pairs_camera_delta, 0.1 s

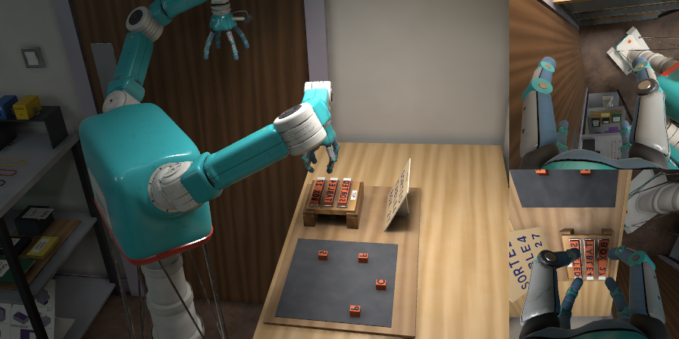R 188 -14 1760, 10 86 50, -51 -38 77, 55, tips 0 -35 123, 34 0 123, 0 34 123, -34 0 124. L -91 -386 2043, 11 86 50, 44 41 -80, 126, tips 0 73 123, 73 0 123, 0 -73 123, -73 0 123. Base. Camera 1092, -11 -86 -50

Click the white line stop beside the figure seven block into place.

R: position x=-2 y=+3 z=-28 rotation rx=-0.2 ry=+0.0 rz=+0.1 thumb thumb_x=+0 thumb_y=+0 thumb_z=+0 index index_x=+1 index_y=+0 index_z=+0 middle middle_x=+0 middle_y=+0 middle_z=+0 ring ring_x=+0 ring_y=+0 ring_z=+0 | L: position x=+0 y=+0 z=+0 rotation rx=+0.0 ry=+0.0 rz=+0.0 | base forward=+0 left=+0 turn_left=+0.0
